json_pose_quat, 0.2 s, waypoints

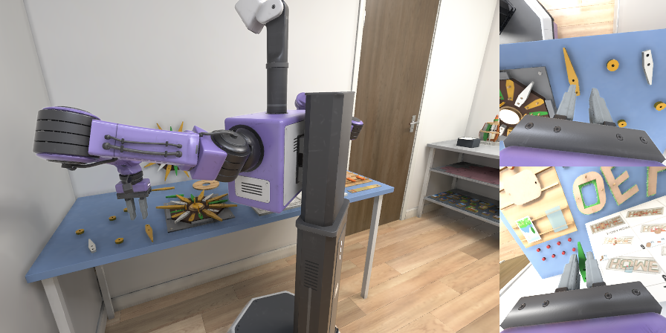R 184 -637 201, 0 -1 -100, 70 71 -1, 16. L 447 250 69, 0 -1 -100, 79 62 -1, 27. Base. Camera -257 673 455, 50 -82 -29, -86 -51 -2
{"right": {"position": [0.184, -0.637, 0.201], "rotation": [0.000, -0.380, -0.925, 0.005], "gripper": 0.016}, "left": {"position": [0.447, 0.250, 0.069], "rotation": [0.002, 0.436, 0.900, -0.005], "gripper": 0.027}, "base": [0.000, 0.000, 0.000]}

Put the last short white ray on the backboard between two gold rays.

{"right": {"position": [0.226, -0.574, 0.207], "rotation": [0.001, -0.377, -0.926, -0.001], "gripper": 0.000}, "left": {"position": [0.478, 0.300, 0.069], "rotation": [0.000, 0.336, 0.942, 0.001]}}
